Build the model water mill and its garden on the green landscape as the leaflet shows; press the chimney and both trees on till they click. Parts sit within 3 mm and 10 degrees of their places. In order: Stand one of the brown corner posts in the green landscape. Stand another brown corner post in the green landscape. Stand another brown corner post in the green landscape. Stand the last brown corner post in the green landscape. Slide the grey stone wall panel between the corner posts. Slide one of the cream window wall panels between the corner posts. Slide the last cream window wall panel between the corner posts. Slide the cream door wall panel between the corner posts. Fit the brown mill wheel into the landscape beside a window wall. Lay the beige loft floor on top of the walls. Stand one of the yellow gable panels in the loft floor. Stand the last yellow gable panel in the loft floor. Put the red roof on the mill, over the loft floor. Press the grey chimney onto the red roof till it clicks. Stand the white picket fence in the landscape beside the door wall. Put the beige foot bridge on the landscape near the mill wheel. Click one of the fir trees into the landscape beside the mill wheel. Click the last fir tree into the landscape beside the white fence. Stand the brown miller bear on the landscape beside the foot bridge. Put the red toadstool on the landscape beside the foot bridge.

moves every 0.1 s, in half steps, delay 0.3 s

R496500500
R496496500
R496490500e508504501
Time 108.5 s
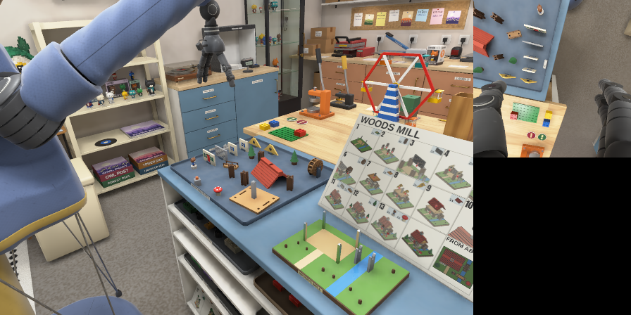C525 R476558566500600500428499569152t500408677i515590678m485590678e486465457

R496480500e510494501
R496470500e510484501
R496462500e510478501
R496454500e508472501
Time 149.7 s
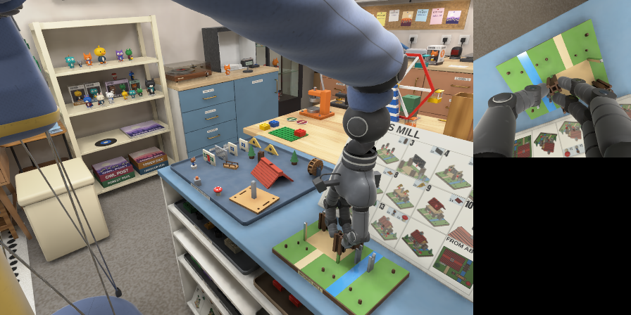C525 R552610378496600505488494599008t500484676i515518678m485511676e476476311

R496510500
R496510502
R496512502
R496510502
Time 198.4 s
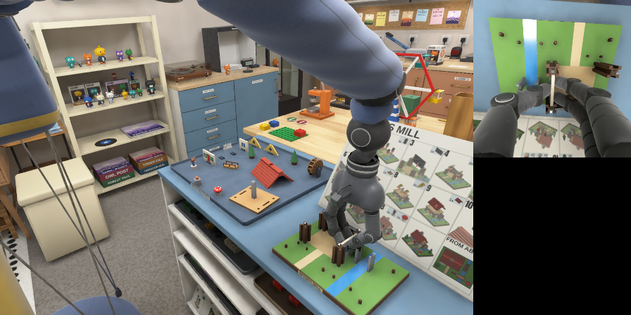C525 R558618384498600504443495582003t500487676i515512678m485512678e483477319

R496496500i500501500
R496474498t500494502
R494452504500498500500
R484444535500492500500i500501500m500501499
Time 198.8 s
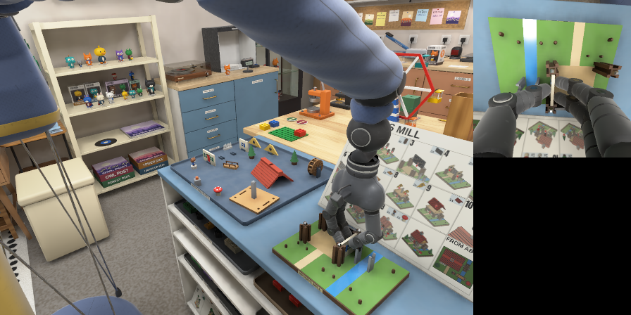C525 R558618384498600504443495582005t500486675i515513677m485514678e483477319

R473450570500486500500t500501500i500502500m500502500
R466468596498480500500t500502500
R461484606498476500500
R461494612498474500500
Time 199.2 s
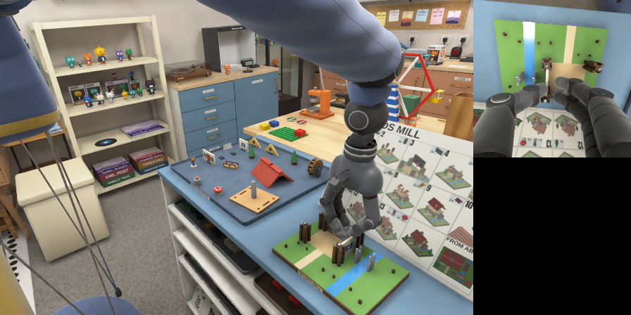C525 R556609389498600504440495580011t500481677i515514678m485514678e481476317

R459498608498474502500
R459500608500474502500e555506578
R459498608500472500500e551506580
R461494610500470498500
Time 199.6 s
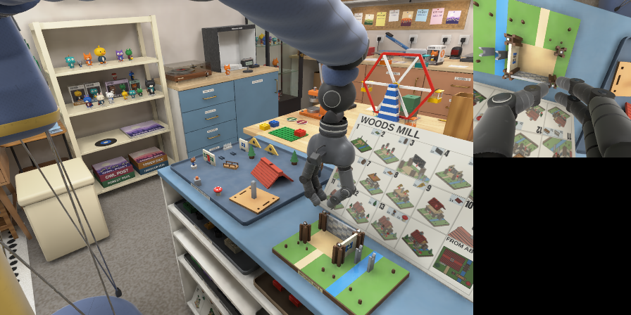C525 R550605408498600503429497570010t500483676i515516678m485516678e488477325

R457498607500468500500
R459498610500468500500
R459498610500468500500
R459500610500466500500e544510599
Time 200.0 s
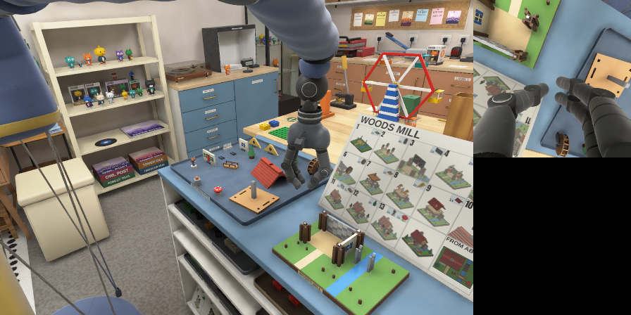C525 R541606433498600501415498552010t500483676i515516678m485516678e497478339

R459498608500466498500e540506599
R459498608500466498500
R459498608500466498500
R459498610500466500500
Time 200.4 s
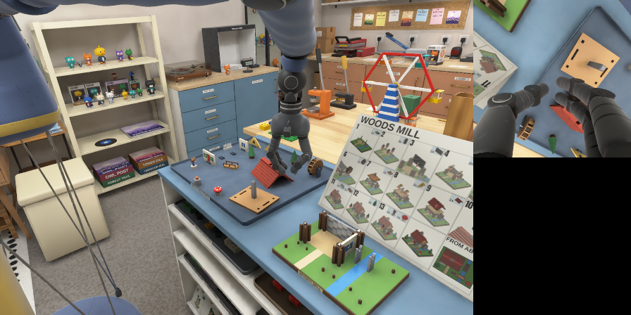C525 R533606456498600501405498530010t500483676i515516678m485516678e506480356

R459498610500466500500
R459498608500466498500e521508610
R459498608500466498500e517502609
R461496608502468498500
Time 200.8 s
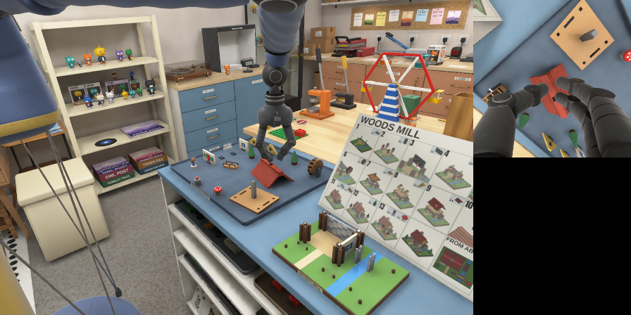C525 R525606479499600500400499505010t500483676i515516678m485516678e512481376

R459498608500468498500
R459498608500468498500
R459498610500470498500
R459498608502472500500e493510604
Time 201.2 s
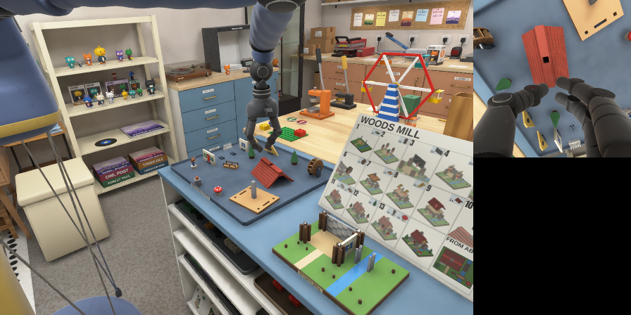C525 R518606502500600500402500481010t500483676i515516678m485516678e516480399

R459498608502474500500e491508606
R459498608502474498500e485510605
R459502606500476498500e481516607
R463496602502480498500e477510601
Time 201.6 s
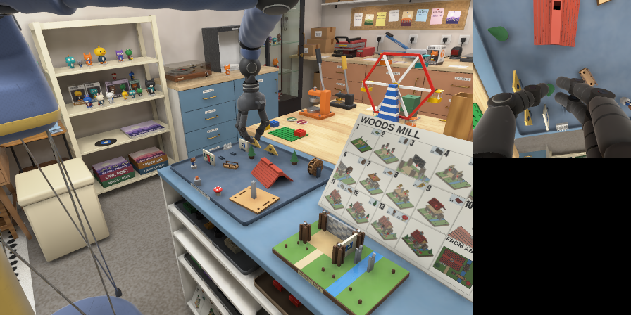C525 R510605525500600500408500460010t500483676i515516678m485516678e516481422

R464508588502482498500e478516585
R474508564502486498500e482516561
R482518535
R493508516502498500500
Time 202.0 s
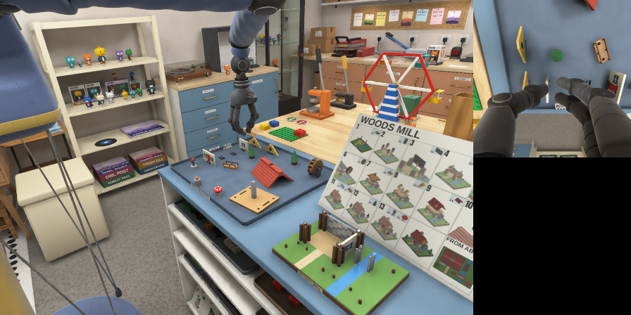C525 R502606547501600500416501445010t500483676i515516678m485516678e512482444

hold
hold
hold
R498514498t500495500i500505500m500505500
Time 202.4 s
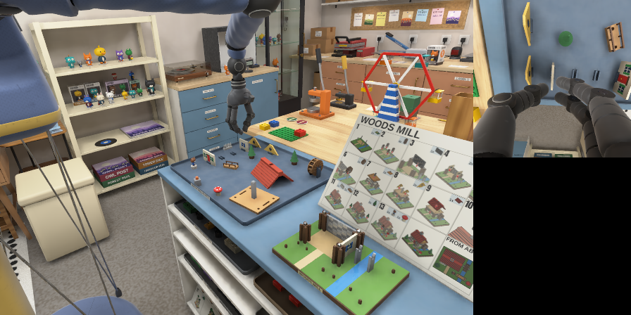C525 R500609554501600501419501441010t500483676i515516678m485516678e510483453

R500528496
R503542492498500500500
R503546492
R500540496
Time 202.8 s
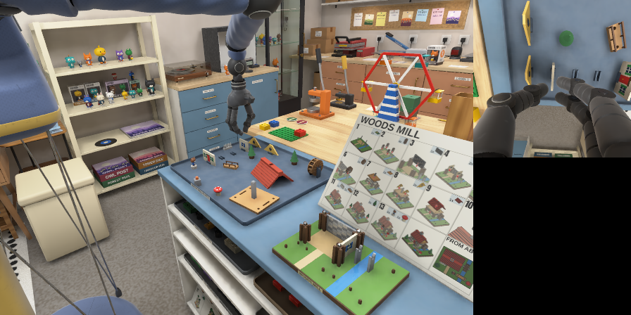C525 R500610554501600501419501441015t500481677i515518678m485518678e510483453

R498528498
R498514500
R496504500500500500500
hold
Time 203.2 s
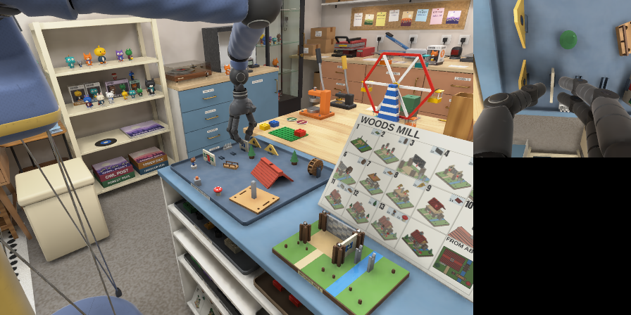C525 R501619553501600500419500441020t500478677i515521678m485520678e509489454

hold
Rt500504500i500497500m500496500
Rt500505500i500496500m500495500
Rt500505500m500495500
Rt500505500i500496500m500495500
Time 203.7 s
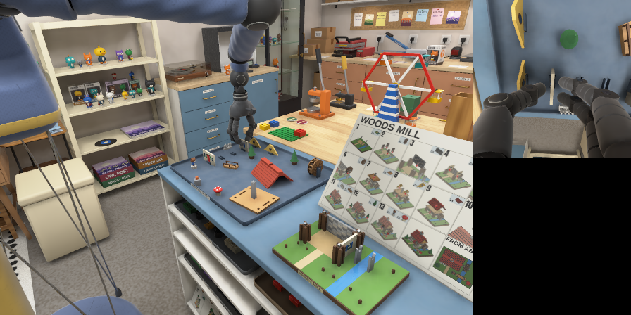C525 R501621553501600500419500441020t500478677i515521678m485521678e509490454

Rt500505500i500496500m500495500
Rt500505500i500496500m500495500
Rt500505500i500496500m500495500
Rt500502500i500496500m500494500
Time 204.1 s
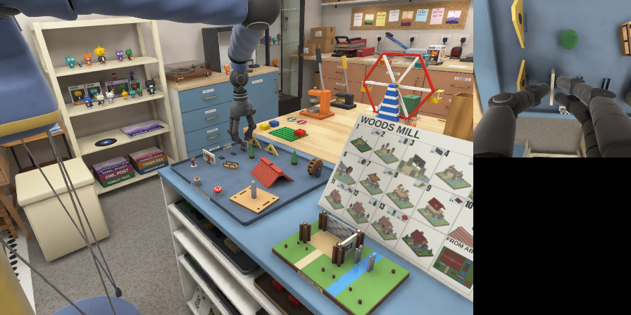C525 R501620553501600500419500441010t500483677i515517678m485515678e509490454

Rt500499500i500496501m500499500
Rt500508496i500496498m500494497
Rt500517492i500491495m500488494
Rt500523489i500486493m500484492
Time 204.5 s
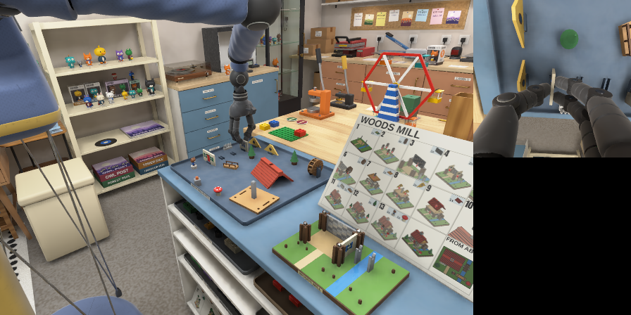C525 R501620553501600500419501441002t500487677i515513678m485511679e509490454

hold
R498494500t500520490m500483492
R498474500
R498450496500502500500
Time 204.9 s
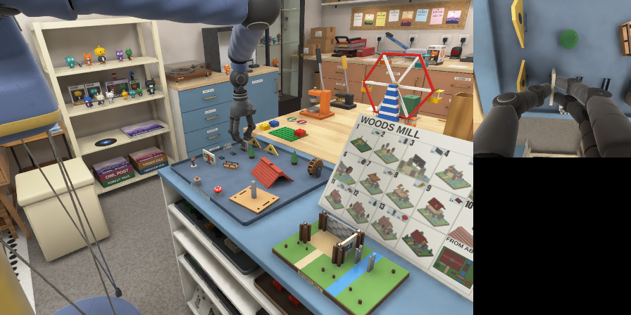C525 R501621553500600500419500441000t500489676i515512677m485510678e509490454

R501426484500510500500
R504416462500516500500e517464455
R514424437500522500500e520446437
R522444413498524502500e521450427
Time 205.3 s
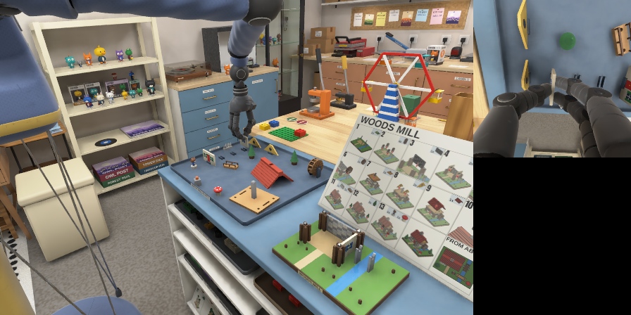C525 R501615553501600500419501441000t500490676i515512677m485510678e509487453

R527466402498526502500
R527486396498528502500e516498403
R529494394498530502500e513506399
R527498394498532502500e509508400
